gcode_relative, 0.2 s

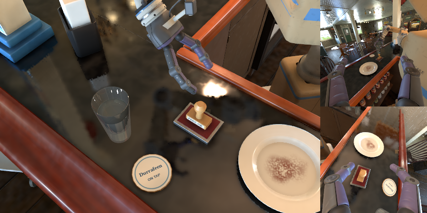R 254 -497 207, 55 53 -65, 81 -51 27, 88, tips 0 -56 147, 0 49 147. L 284 113 387, 2 -100 -7, -99 -1 -11, 126, tips 0 75 146, 0 -74 147. Camera 663 -607 696, -57 3 -82, 12 99 -4

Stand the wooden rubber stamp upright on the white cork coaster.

T1 G91 G1 X0.3 Y2.8 Z-10.6 A-8.7 B1.5 C7.4 S91.4
T1 M100 (thumb) 0.0 2.7 0.0
T1 M100 (index) 0.0 -0.5 -0.5
